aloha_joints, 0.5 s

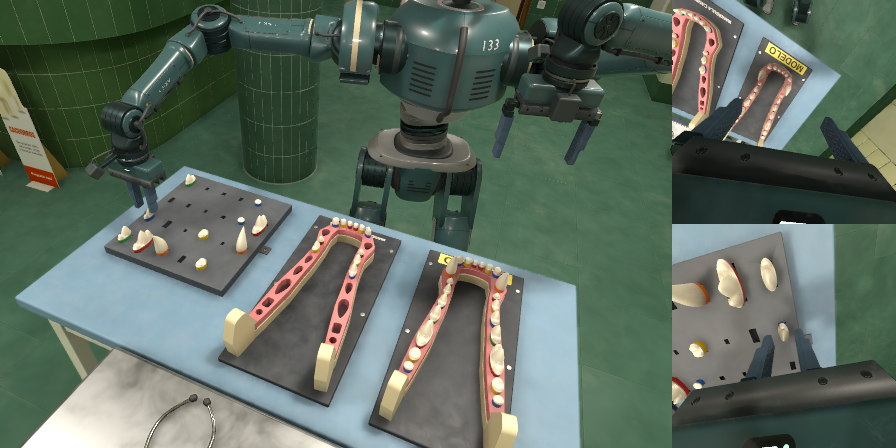R joints 36 93 -58 74 -81 69 -2, 317 -652 41, 0 0 -100, -30 -95 0, 30. L joints 116 31 -90 99 -66 100 -110, 416 100 320, 0 0 -100, 0 100 0, 110. Torso joints 443. Base. Camera 1074 -199 677, -76 -2 -64, -8 99 6
[2.026, 0.537, -1.565, 1.719, -1.144, 1.743, -1.921, 1.00, 0.620, 1.625, -1.012, 1.300, -1.417, 1.210, -0.035, 0.27, 0.443, 0.000, 0.000, 0.000]

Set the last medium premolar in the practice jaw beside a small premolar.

[2.026, 0.537, -1.566, 1.719, -1.144, 1.743, -1.921, 1.00, 0.589, 1.590, -1.039, 1.276, -1.419, 1.143, -0.037, 0.27, 0.443, 0.000, 0.000, 0.000]
